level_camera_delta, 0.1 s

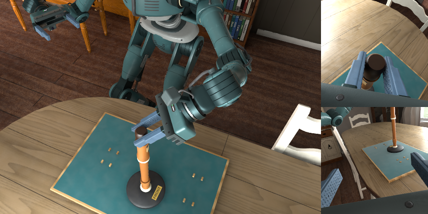R -350 596 815, 70 7 -71, -71 -7 -70, 110. L -42 506 315, -80 57 -17, -21 0 98, 27. Base. Camera 846, 1 79 62, 100 -1 0

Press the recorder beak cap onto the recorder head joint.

R500500500 L499500501500510500474 B500500500
